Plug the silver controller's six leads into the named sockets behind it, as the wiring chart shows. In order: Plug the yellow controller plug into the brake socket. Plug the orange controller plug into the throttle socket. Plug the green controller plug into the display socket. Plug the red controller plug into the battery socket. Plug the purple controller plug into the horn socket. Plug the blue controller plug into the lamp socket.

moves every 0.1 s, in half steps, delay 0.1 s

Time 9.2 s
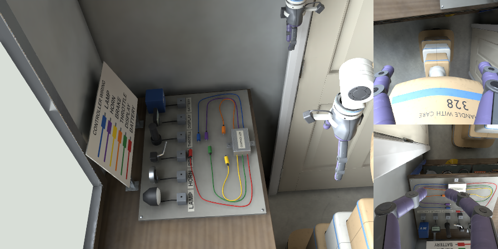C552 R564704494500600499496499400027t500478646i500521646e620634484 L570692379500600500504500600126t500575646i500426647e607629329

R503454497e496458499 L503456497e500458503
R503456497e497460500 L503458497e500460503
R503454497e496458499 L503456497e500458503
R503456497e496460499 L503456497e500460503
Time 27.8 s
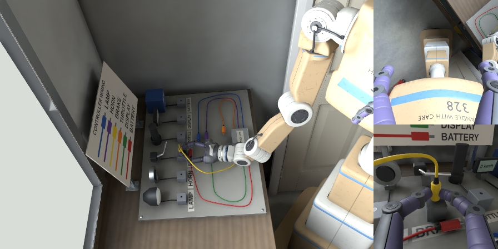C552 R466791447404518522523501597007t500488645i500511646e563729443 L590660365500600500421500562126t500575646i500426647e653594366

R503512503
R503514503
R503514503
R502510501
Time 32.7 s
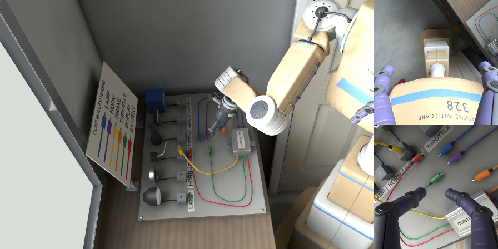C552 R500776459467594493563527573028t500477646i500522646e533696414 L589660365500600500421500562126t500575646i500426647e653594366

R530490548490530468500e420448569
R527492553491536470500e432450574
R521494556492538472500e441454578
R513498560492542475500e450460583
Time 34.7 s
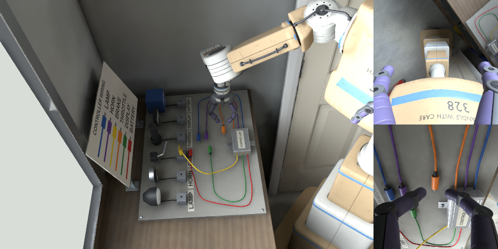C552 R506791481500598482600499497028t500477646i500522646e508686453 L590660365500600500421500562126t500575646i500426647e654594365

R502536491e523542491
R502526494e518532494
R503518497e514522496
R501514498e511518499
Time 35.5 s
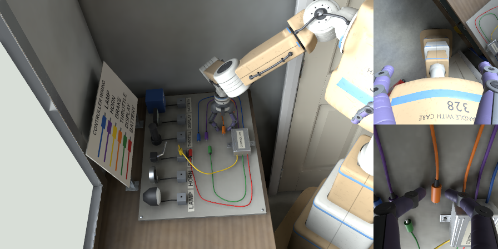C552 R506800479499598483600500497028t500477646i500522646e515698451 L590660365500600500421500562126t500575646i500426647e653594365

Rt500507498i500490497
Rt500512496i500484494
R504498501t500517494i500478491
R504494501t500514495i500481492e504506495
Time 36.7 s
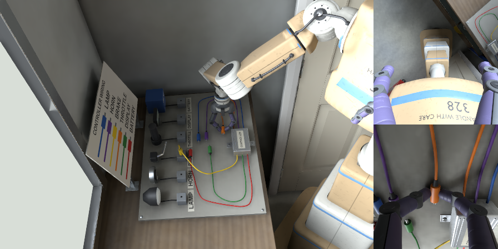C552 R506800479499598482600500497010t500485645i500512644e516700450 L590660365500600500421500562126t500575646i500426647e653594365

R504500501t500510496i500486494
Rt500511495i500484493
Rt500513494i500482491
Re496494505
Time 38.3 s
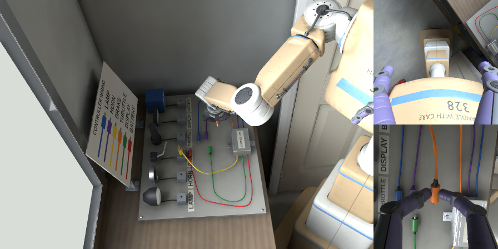C552 R500781477502593537599494509008t500486645i500511644e526690416 L590660365500600500421500562126t500575646i500426647e653594365

R478438479544474500500e557486443
R472442477541472500500
R463454475536470504500
R455470476533468507500
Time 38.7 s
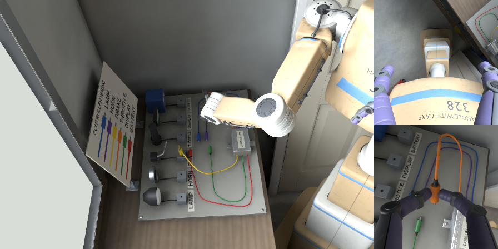C552 R493768473491578563596490525008t500486645i500511644e538687403 L590660365500600500421500562126t500575646i500426647e653594366

R447490477534466509500
R444508480531464513500
R447524485529462516500
R451536491526460519500
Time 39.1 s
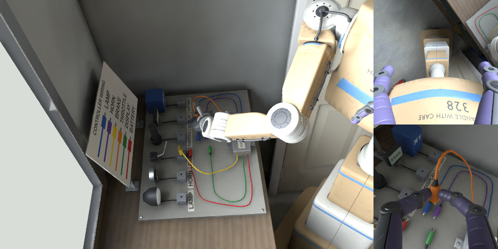C552 R481768468469560574588489546008t500486645i500511644e548694402 L590660365500600500421500562126t500575646i500426647e653594366

R456544497525458523500
R461546504522458526500e532574552
R468546507519458531500e528572564
R476542511516460531500e528574580
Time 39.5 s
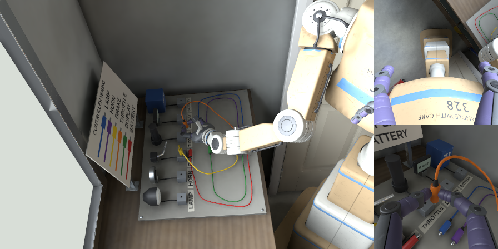C552 R470777467439539569573492568008t500486645i500511644e555709410 L590660365500600500421500562126t500575646i500426647e653594366

R483534512513466529500e523568586
R491528511509474523500
R495518509504482517500
R498508506502488510500
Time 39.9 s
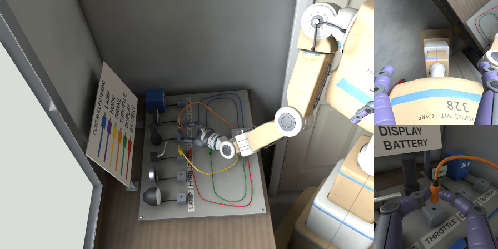C552 R466784469420520556557498582008t500486645i500511644e559722426 L590660365500600500421500562126t500575646i500426647e653594366

Rt500513495i500484493
Rt500507497i500491497
Rt500506498i500493498
hold
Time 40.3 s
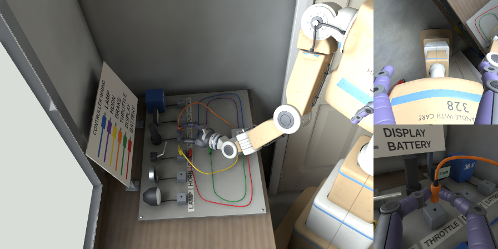C552 R465785469417518553554499584009t500486645i500511645e559724431 L590660365500600500421500562126t500575646i500426647e653594366

Ri500491497
R503498503
R503506503
R503514503
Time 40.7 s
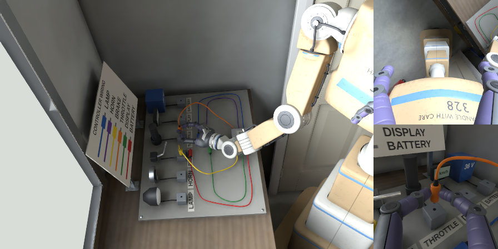C552 R465786469417518553554499584009t500486645i500512645e559725431 L590660365500600500421500562126t500575646i500426647e653594366

R503512503
R502508501
R502504501
R503502500
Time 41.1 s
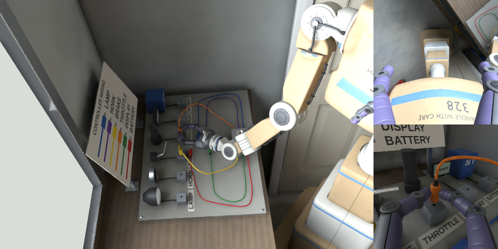C552 R465789469417518553554499584009t500486645i500512645e557725435 L590660365500600500421500562126t500575646i500426647e653594366

R503502500
hold
R504502501
R504502501
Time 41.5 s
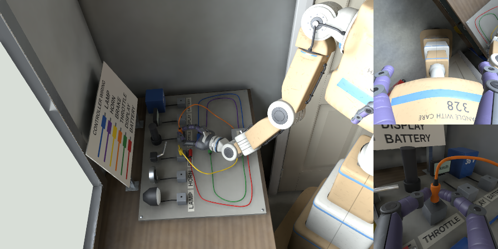C552 R465790469417518553554499584009t500486645i500512645e555726437 L590660365500600500421500562126t500575646i500426647e653594366

Rt500509497i500488495
R503500500t500511496i500485494
Rt500513495i500483492
Rt500514494i500480491
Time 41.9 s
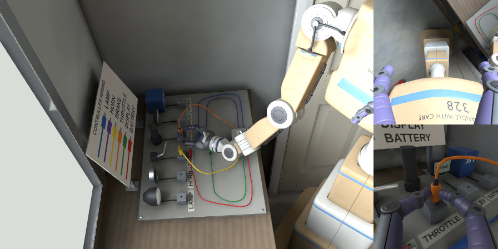C552 R465790469417517553554500584008t500487645i500511645e555726437 L590660365500600500421500562126t500575646i500426647e653594366

Rt500517492i500475487
Rt500524487i500467479
Rt500525486i500466478
R503500500501500498500i500466478
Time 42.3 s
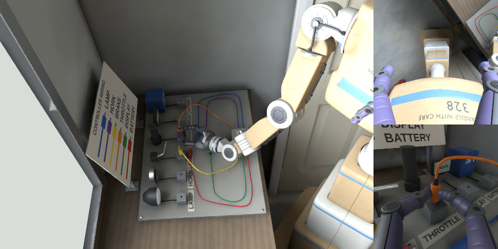C552 R465790469417518553554499584007t500487645i500510645e555726437 L590660365500600500421500562126t500575646i500426647e653594366

R503502500t500525486
R503504500501500498500
R503508500
R504508501
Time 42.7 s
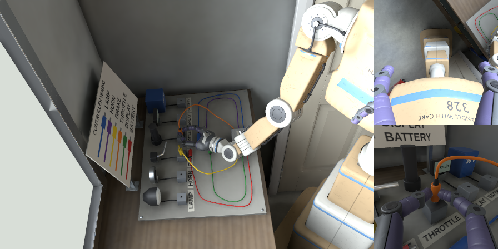C552 R465791469417517554554498584006t500488645i500510645e554726438 L590660365500600500421500562126t500575646i500426647e653594366

R504510501
R502512501
R502512501
R503512503
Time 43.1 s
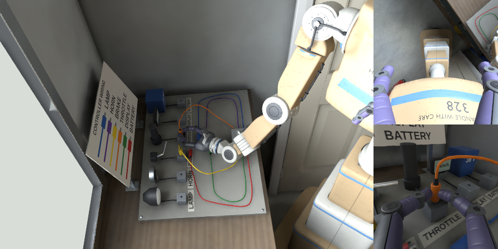C552 R465792469417517554554498584006t500488645i500511645e551726441 L590660365500600500421500562126t500575646i500426647e653594366

R504510501
hold
R502508501
R500502500
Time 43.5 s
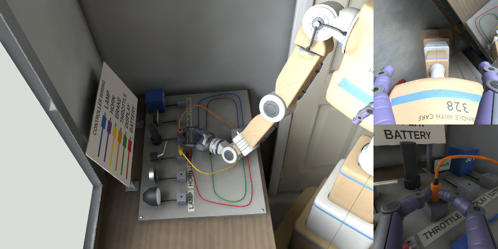C552 R465792469417516554555498584006t500488645i500511645e549725444 L590660365500600500421500562126t500575646i500426647e653594366

R502494501
R503492503
hold
Rt500522488i500469482
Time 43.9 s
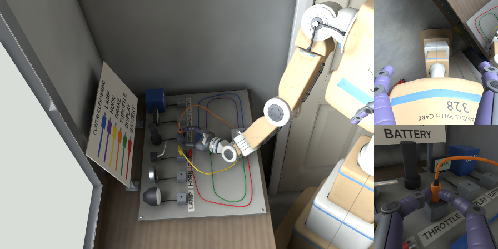C552 R465792469418518554554498584006t500488645i500511645e553726440 L589660365500600500421500562126t500575646i500426647e653595366

Rt500520490i500473485
Rt500524487i500468480
Rt500521489i500471483
Rt500524487i500468480
Rt500525486i500466479
R503494500
Re482496509
Re470492514
Rt500520490i500472485e455488520
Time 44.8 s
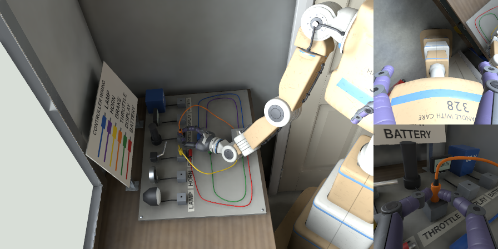C552 R465792469418518554554498584006t500488645i500510645e553726439 L590660365500600500421500562126t500575646i500426647e653594366

R502496501t500508497i500489496
Rt500497501i500498500
R498494509t500492502i500503500
Rt500490502i500507501
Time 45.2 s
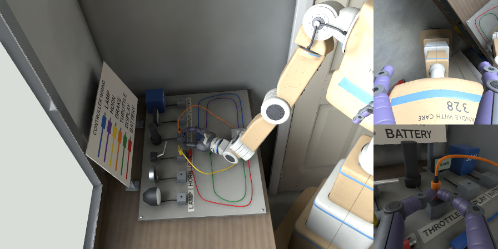C552 R466792469417518553554498584001t500492643i500509644e547724442 L590660365500600500421500562126t500575646i500426647e653594366

R502496504t500488502i500511501
R506496502500500500500i500512502
R512494502504496493500i500508502
R515490497503492487500i500503501
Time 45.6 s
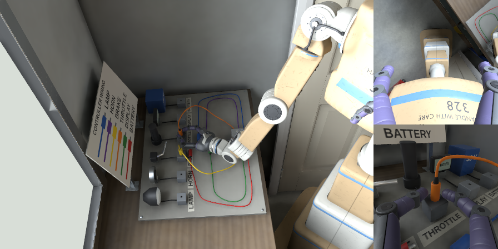C552 R465792469417518554554498584024t500479646i500519646e547724442 L589660365500600500421500562126t500575646i500426647e653594366

R520486491504486480500
R523484488504480470500
R526484488503474461500
R527484489505468460500
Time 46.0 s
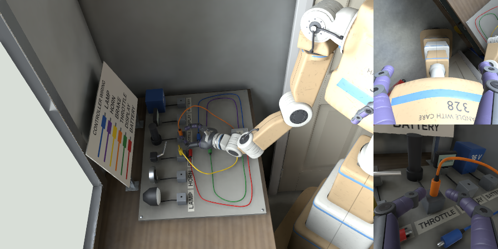C552 R468791468416530546544487589029t500478646i500523647e567730444 L590660365500600500421500562126t500575646i500426647e653594366

R529482487506462458500e568508566
R527480489505462460500e548504565
R529480490506460461500e533500563
R528480492508458462500
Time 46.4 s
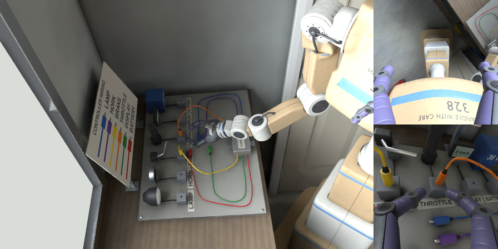C552 R474789465420554526514474596028t500477646i500522647e582732456 L590660365500600500421500562126t500575646i500426647e653594366

R525480492508458462500
R524480493508458465500
R524480493508458465500
R524480493509458466500e479500519
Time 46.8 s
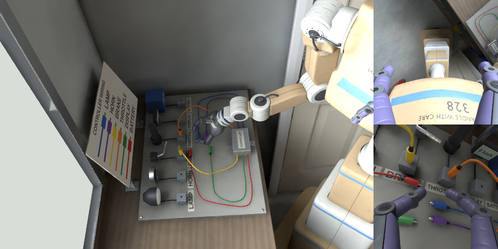C552 R480786462433574507476469592028t500477646i500522647e585731469 L590660365500600500421500562126t500575646i500426647e653594366

R522480495511456468500
R524480493511454468500
R524480493513456469500
R524482493514456470500
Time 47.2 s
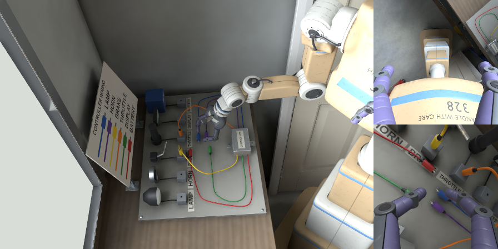C552 R486782460453588495441472575028t500477646i500522647e580732469 L590660365500600500421500562126t500575646i500426647e653594365

R522482489516454471500
R523482485517454470500
R521480484518456471500
R521478481520454472500
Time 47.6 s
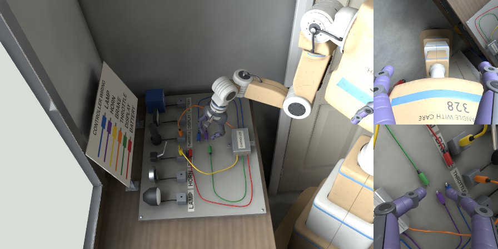C552 R492779458473596495414479547028t500477646i500522647e567731450 L590660365500600500421500562126t500575646i500426647e653594365

R515480476522456474500
R506484474525460476500
R495492475522464479500
R487502479518472484500
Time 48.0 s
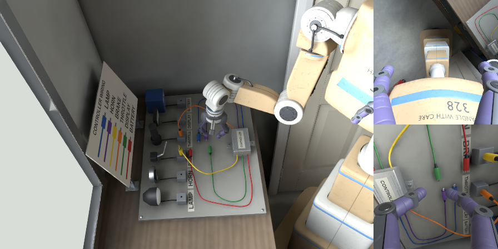C552 R495776454492599506401491513028t500477646i500522647e559729445 L590660365500600500421500562126t500575646i500426647e653594366

R486508486513480490500
R491512492509486492500
R497510497
R500508500500498500500
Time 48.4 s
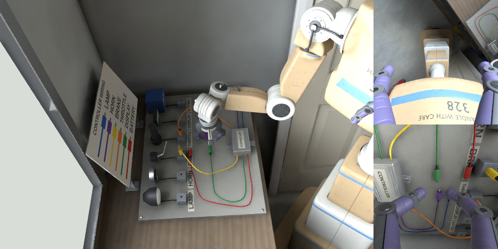C552 R492778451499599517400500496028t500477646i500522647e552728449 L589660365500600500421500562126t500575646i500426647e653594365

R503504500
R501500498
R502498501
R502498501
